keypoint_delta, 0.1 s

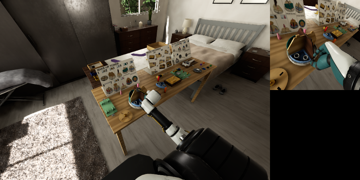R 62 608 526, -32 94 15, 37 -2 93, 9, tips 15 30 125, 16 64 126, 7 44 74, -10 40 66, -22 39 59. Base. Head -34 43. Camera 743, -2 69 73, 100 3 0

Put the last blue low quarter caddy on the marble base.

R525494523500500497505500505t500500500i500500500m500500500l500500500 B500500500
